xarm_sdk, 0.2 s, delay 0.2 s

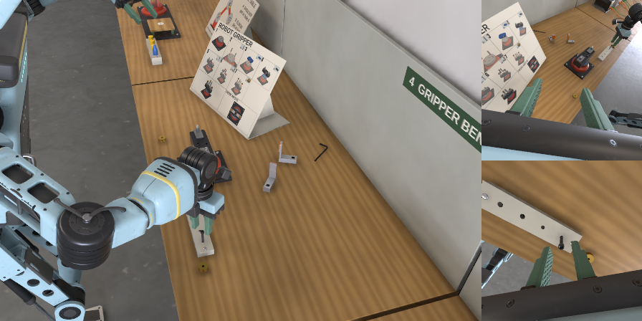R 483 -313 78, -1 0 -100, 68 -74 -1, 30. L 466 393 370, 44 -69 -57, -84 -54 0, 60. Base. Camera 345 -1103 938, 23 75 -63, 96 -29 1
right.set_servo_cartesian([482.7, -313.3, 77.7, -179.6, 0.0, 42.6])
right.set_gripper_position(235)
left.set_servo_cartesian([466.4, 393.0, 369.7, -180.0, -55.1, -57.6])
left.set_gripper_position(460)
base.move(0.0, 0.0, 0.0)

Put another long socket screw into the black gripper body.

right.set_servo_cartesian([482.9, -312.9, 65.6, -179.6, 0.0, 42.6])
left.set_servo_cartesian([466.4, 393.1, 369.7, -180.1, -55.1, -57.5])
